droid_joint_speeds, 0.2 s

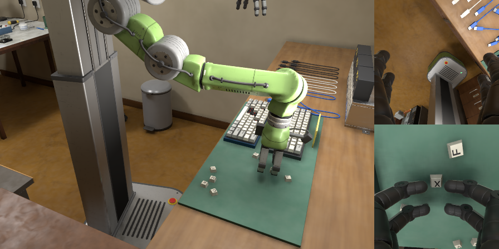R joints 4 5 34 50 144 111 -125, 521 -226 820, -5 0 -100, -9 -100 0, 20, tips 18 -18 130, 18 18 131, -18 18 131, -18 -18 131. L joints 39 -5 93 30 106 163 -168, 424 476 1116, 0 0 -100, 56 -83 0, 126, tips 18 74 147, 18 -74 147, -18 -74 147, -18 74 147. Torso joints 807. Base. Camera 429 -938 1378, -17 84 -52, 98 20 0

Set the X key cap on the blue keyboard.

[0.00, 0.06, -0.10, -0.05, 0.07, -0.13, 0.07, 0.93, 0.000, 0.030, 0.000, 0.000, -0.023, 0.001, 0.000, -0.025, 0.000, 0.000, 0.023, 0.001, 0.00, 0.00, 0.00, 0.00, 0.00, 0.00, 0.00, 0.00, 0.000, 0.000, 0.000, 0.000, 0.000, 0.000, 0.000, 0.000, 0.000, 0.000, 0.000, 0.000, 0.000, 0.000, 0.000, 0.00]
